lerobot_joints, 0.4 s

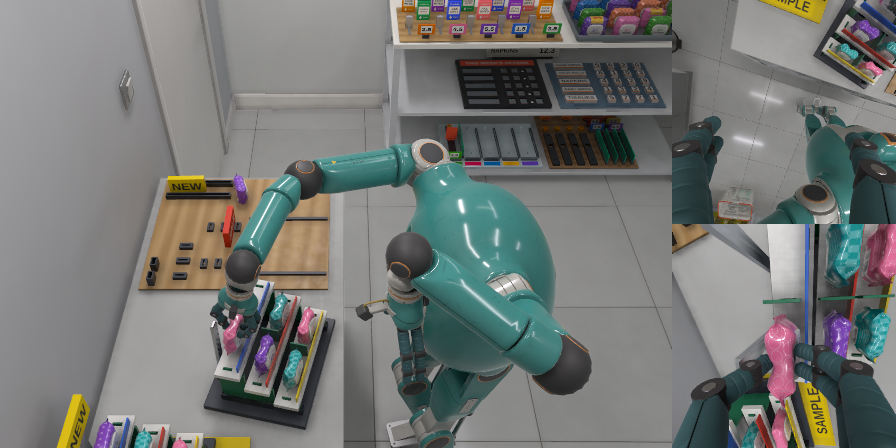R joints 106 22 -77 59 89 -90 -95, 566 12 237, 18 -9 -98, -87 44 -20, 21, tips 0 -19 145, 12 18 146, -12 18 146. L joints 169 90 -119 101 -45 115 -48, 279 323 522, 0 0 -100, 0 -100 0, 126, tips 0 75 145, 12 -74 147, -12 -74 147. Torso joints 485. Base. Camera 544 954 1543, -16 -67 -73, -97 25 -1
{"right_j1.pos": 106.0, "right_j2.pos": 22.1, "right_j3.pos": -77.4, "right_j4.pos": 59.0, "right_j5.pos": 88.5, "right_j6.pos": -90.4, "right_j7.pos": -94.7, "right_grip.pos": 16, "right_thumb_x.pos": 0.0, "right_thumb_y.pos": -19.4, "right_thumb_z.pos": 145.1, "right_index_x.pos": 11.5, "right_index_y.pos": 18.4, "right_index_z.pos": 146.2, "right_middle_x.pos": -11.5, "right_middle_y.pos": 18.3, "right_middle_z.pos": 146.5, "left_j1.pos": 169.2, "left_j2.pos": 90.1, "left_j3.pos": -118.8, "left_j4.pos": 100.8, "left_j5.pos": -45.0, "left_j6.pos": 115.2, "left_j7.pos": -47.7, "left_grip.pos": 100, "left_thumb_x.pos": 0.0, "left_thumb_y.pos": 75.1, "left_thumb_z.pos": 145.4, "left_index_x.pos": 11.5, "left_index_y.pos": -74.1, "left_index_z.pos": 146.5, "left_middle_x.pos": -11.5, "left_middle_y.pos": -74.1, "left_middle_z.pos": 146.5, "t1.pos": 485.5, "forward.pos": 0.0, "left.pos": 0.0, "turn_left.pos": 0.0}

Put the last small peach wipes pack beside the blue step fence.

{"right_j1.pos": 103.9, "right_j2.pos": 21.9, "right_j3.pos": -78.0, "right_j4.pos": 60.1, "right_j5.pos": 87.1, "right_j6.pos": -88.7, "right_j7.pos": -93.9, "right_grip.pos": 14, "right_thumb_x.pos": 0.0, "right_thumb_y.pos": -18.2, "right_thumb_z.pos": 144.6, "right_index_x.pos": 11.5, "right_index_y.pos": 17.2, "right_index_z.pos": 145.8, "right_middle_x.pos": -11.5, "right_middle_y.pos": 17.1, "right_middle_z.pos": 146.0, "left_j1.pos": 169.2, "left_j2.pos": 90.1, "left_j3.pos": -118.8, "left_j4.pos": 100.8, "left_j5.pos": -45.0, "left_j6.pos": 115.2, "left_j7.pos": -47.6, "left_grip.pos": 100, "left_thumb_x.pos": 0.0, "left_thumb_y.pos": 75.1, "left_thumb_z.pos": 145.4, "left_index_x.pos": 11.5, "left_index_y.pos": -74.1, "left_index_z.pos": 146.5, "left_middle_x.pos": -11.5, "left_middle_y.pos": -74.1, "left_middle_z.pos": 146.5, "t1.pos": 485.5, "forward.pos": 0.0, "left.pos": 0.0, "turn_left.pos": 0.0}
